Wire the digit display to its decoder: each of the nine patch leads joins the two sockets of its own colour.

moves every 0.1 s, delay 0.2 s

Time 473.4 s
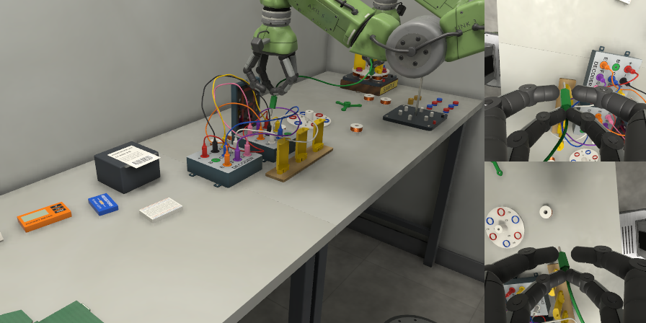C526 R591572570500599513562510422012t518486631i518514630m482506645r482494643e649542522 L514573496499600509414494551012t518514631i518486630m482495643r482508645e575540453

R484489505488508511500 L490492496508494497500
R484488505487508511500 L491492497509495496500
R485489504487508511500 L491491497509495496500
R485489504487508511500 L491491496508495497500
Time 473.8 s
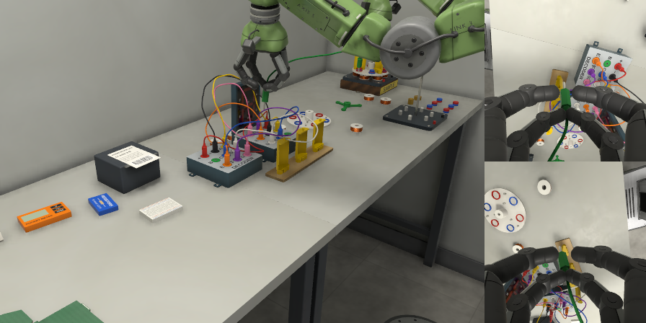C526 R584569572486599497552505415012t518486631i518514630m482506645r482494643e645541527 L510570495502598520410493544012t518514631i518486630m482495643r482508645e572540452

R485490504488507511500 L491492496508495497500
R483490504488506510500 L489493498507495496500
R482492504489504508500 L487493500506496496500
R480495505491499504500 L483494503504499495500
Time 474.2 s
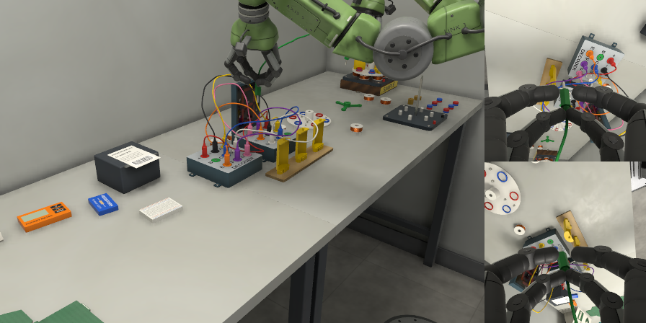C526 R575563574468592479542494409012t518486631i518514630m482506645r482494643e640541535 L505566494506594534407494535012t518514631i518486630m482495643r482508645e567540451

R478498505493494501500 L479495505502501494500
R475501505495488499500 L475497509499503493500
R474503505497485497500 L473498511497504492500
R474505504498483496500 L473499512497506493500
